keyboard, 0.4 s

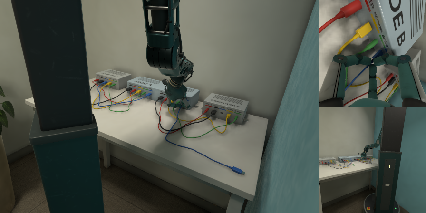R 138 419 911, 41 82 40, 91 -42 -7, 8, tips 0 -13 135, 10 6 135, -11 6 135. Base. Camera 454, 2 43 90, 100 -5 0

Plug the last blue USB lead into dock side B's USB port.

> s1 z12 thumb 0 -2 0
